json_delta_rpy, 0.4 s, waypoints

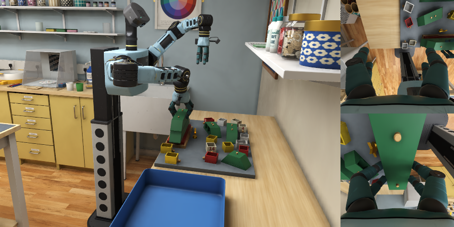R 370 -146 1013, -1 30 -95, -100 -4 0, 47, tips 19 -31 130, 19 32 131, -19 32 131, -19 -31 131. L 424 163 1246, 0 0 -100, 0 -100 0, 112, tips 19 66 131, 19 -66 131, -19 -66 131, -19 66 131. Base. Camera 616 -1423 1417, -22 93 -30, 97 24 2

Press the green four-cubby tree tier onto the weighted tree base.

{"right": {"position": {"x": -0.4, "y": -0.3, "z": -5.6}, "rotation": {"roll": -0.1, "pitch": 0.0, "yaw": 0.0}, "grip": 0.28, "thumb": {"thumb_x": 0.0, "thumb_y": 31.6, "thumb_z": -11.5}, "index": {"index_x": 0.0, "index_y": -47.6, "index_z": -23.5}, "middle": {"middle_x": 0.0, "middle_y": -46.6, "middle_z": -23.5}, "ring": {"ring_x": 0.0, "ring_y": 46.1, "ring_z": -22.5}}, "left": {"position": {"x": -0.1, "y": 0.0, "z": 0.0}, "rotation": {"roll": 0.0, "pitch": 0.1, "yaw": 0.0}}}
